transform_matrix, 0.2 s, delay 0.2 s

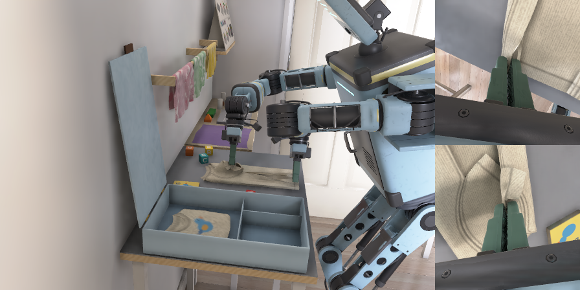R 505 -63 63, 5 42 -91, 13 90 42, 3. L 282 3 35, 6 42 -91, -13 -90 -42, 4. Base. Camera 573 1206 648, -1 -92 -38, -100 0 4
right matrix: -0.991 0.127 0.049 0.505 0.136 0.898 0.418 -0.063 0.009 0.420 -0.907 0.063; gripper: 0.003
left matrix: 0.990 -0.125 0.059 0.282 -0.138 -0.898 0.417 0.003 0.000 -0.422 -0.907 0.035; gripper: 0.004
base: 0.000 0.000 0.000

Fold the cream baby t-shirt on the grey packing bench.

right matrix: -0.991 0.128 0.047 0.504 0.136 0.899 0.417 -0.076 0.011 0.419 -0.908 0.042; gripper: 0.001
left matrix: 0.990 -0.129 0.058 0.281 -0.141 -0.898 0.417 -0.001 -0.002 -0.421 -0.907 0.029; gripper: 0.000
